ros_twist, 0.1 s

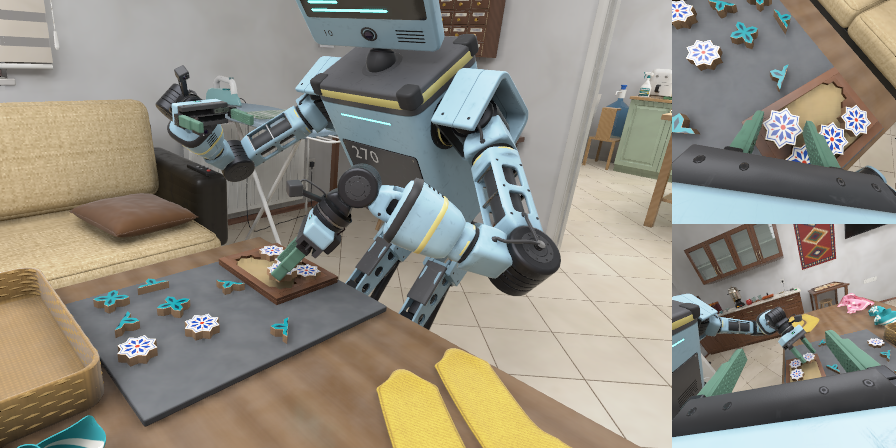R 506 -79 283, -8 99 -7, 100 7 -6, 110. L 528 172 63, 46 -43 -77, -68 -73 0, 56. Base. Camera 975 820 442, -62 -70 -35, -76 65 6

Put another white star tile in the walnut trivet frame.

right_twist: {linear: {x: 0.000, y: 0.000, z: 0.000}, angular: {x: 0.00, y: 0.00, z: 0.00}}
right_gripper: {position: 0.110}
left_twist: {linear: {x: -0.001, y: 0.000, z: -0.013}, angular: {x: 0.00, y: 0.00, z: 0.00}}
left_gripper: {position: 0.053}
cmd_vel: {linear: {x: 0.000, y: 0.000}, angular: {z: 0.00}}
